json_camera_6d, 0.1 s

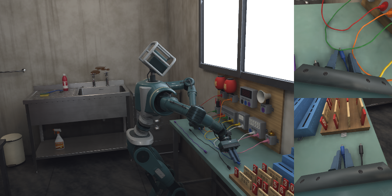R 499 348 1500, 28 77 -57, -94 10 -33, 12. L 406 234 2101, 33 47 82, 91 6 -41, 32. Base. Camera 717, -4 -98 -22
{"right": {"position": [0.499, 0.348, 1.500], "rotation": [0.191, -0.631, -0.752, -0.939, 0.105, -0.327], "gripper": 0.012}, "left": {"position": [0.406, 0.234, 2.101], "rotation": [0.242, -0.881, 0.407, 0.911, 0.062, -0.408], "gripper": 0.032}, "base": [0.000, 0.000, 0.000]}

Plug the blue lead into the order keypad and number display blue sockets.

{"right": {"position": [0.499, 0.348, 1.499], "rotation": [0.191, -0.631, -0.752, -0.939, 0.105, -0.327], "gripper": 0.000}, "left": {"position": [0.406, 0.235, 2.101], "rotation": [0.242, -0.880, 0.408, 0.911, 0.060, -0.409], "gripper": 0.032}, "base": [0.000, 0.000, 0.000]}
